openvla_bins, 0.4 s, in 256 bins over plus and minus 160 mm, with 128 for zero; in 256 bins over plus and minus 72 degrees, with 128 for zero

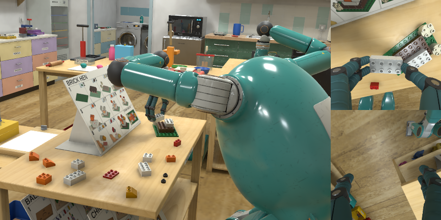R 433 -138 1674, -6 96 27, -61 19 -77, 126, tips 0 -75 146, 12 74 147, -12 74 147. L -34 22 1511, -5 96 27, 56 -19 80, 58, tips 0 37 145, 12 -37 146, -12 -37 146. Base. Camera 1251, 5 -96 -28

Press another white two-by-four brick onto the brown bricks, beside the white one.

128 128 128 128 128 128 255 128 128 128 128 128 128 128 128 128 140 122 170 130 72 112 86 128 128 128 128 128 128 128 128 128 128 128 128
